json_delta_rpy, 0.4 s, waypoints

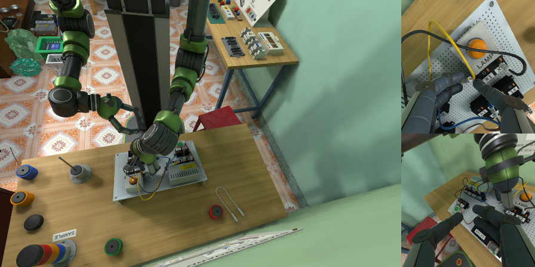R 350 1 193, 42 79 -45, 84 -52 -13, 16, tips 0 -17 145, 12 16 147, -12 16 146. L 490 29 109, 23 -3 -97, -60 -79 -11, 15, tips 0 17 145, 12 -15 146, -12 -16 146. Base. Camera 733 119 801, -49 16 -86, 9 99 13

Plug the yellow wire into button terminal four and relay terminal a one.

{"right": {"position": {"x": 0.0, "y": -0.2, "z": 0.0}, "thumb": {"thumb_x": 0.0, "thumb_y": -0.1, "thumb_z": -0.1}, "index": {"index_x": 0.0, "index_y": -0.6, "index_z": -0.5}, "middle": {"middle_x": 0.0, "middle_y": -0.5, "middle_z": 0.4}}, "left": {"position": {"x": -0.3, "y": -0.1, "z": -0.2}, "grip": 0.03, "thumb": {"thumb_x": 0.0, "thumb_y": -7.6, "thumb_z": 0.1}, "index": {"index_x": 0.0, "index_y": 5.7, "index_z": 0.1}, "middle": {"middle_x": 0.0, "middle_y": 5.8, "middle_z": 0.0}}, "base": {"forward": 0.1, "left": 0.0, "turn_left": 0.0}}
